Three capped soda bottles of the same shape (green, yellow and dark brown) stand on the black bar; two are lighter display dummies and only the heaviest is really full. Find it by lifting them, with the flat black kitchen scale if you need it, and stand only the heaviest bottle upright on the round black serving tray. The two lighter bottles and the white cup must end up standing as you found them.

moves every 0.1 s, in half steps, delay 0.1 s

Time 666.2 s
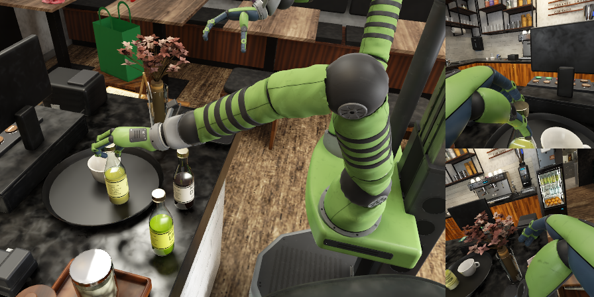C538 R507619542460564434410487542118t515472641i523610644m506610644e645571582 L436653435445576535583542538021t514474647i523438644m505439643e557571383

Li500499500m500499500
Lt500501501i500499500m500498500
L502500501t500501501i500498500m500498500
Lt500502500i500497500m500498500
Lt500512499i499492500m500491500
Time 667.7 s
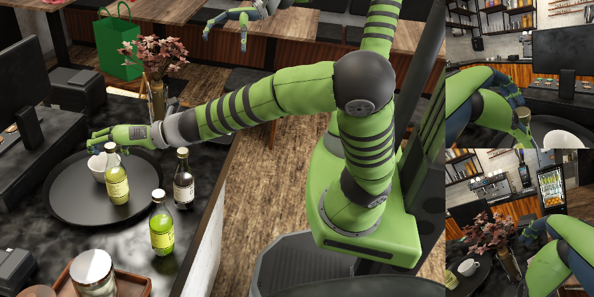C538 R506619542461564434410487542118t515472641i523610644m506610644e645571582 L437647432445576535583542538063t515498645i523420643m506420644e563568384

L569416454
L590426459
L600436467
L595448472
L578458476
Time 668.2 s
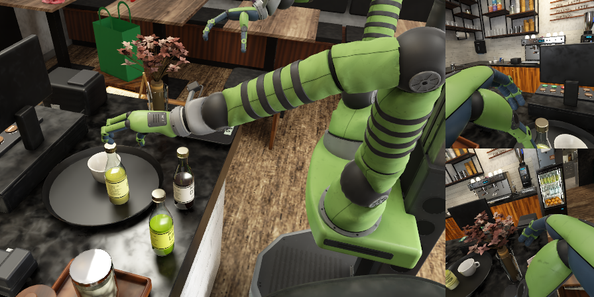C538 R507619542461564434410487542118t515472641i523610644m506610644e645571582 L453632424445576535582542538062t515497645i523420643m506420644e588560390

L555470483
L531482490
hold
hold
hold
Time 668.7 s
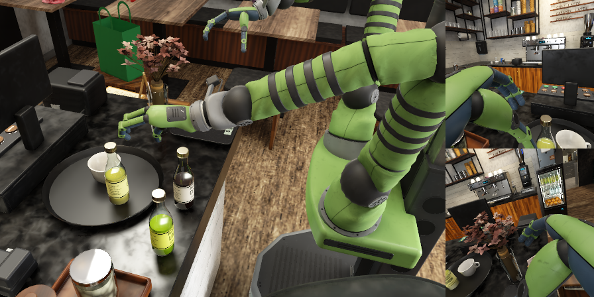C538 R507619542460564434410487542118t515472641i523610644m506610644e645571582 L460629422445576535583542538062t515497645i523420643m506420644e597559393

hold
hold
hold
hold
hold
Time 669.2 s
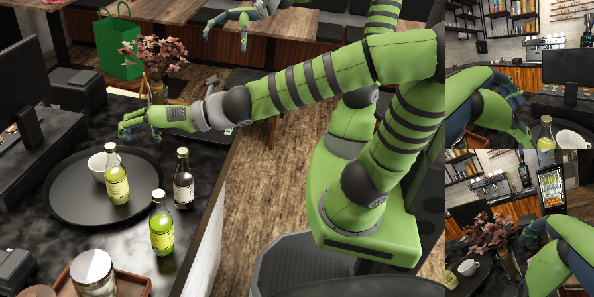C538 R507619542460564434410487542118t515472641i523610644m506610644e645571582 L460629422445576535583542538062t515497645i523420643m506420644e597559393

hold
hold
hold
hold
hold
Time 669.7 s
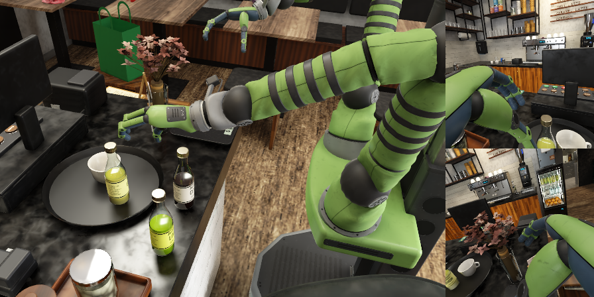C538 R507619542460564434410487542118t515472641i523610644m506610644e645571582 L460629422445576535583542538062t515497645i523420643m506420644e597559393

done
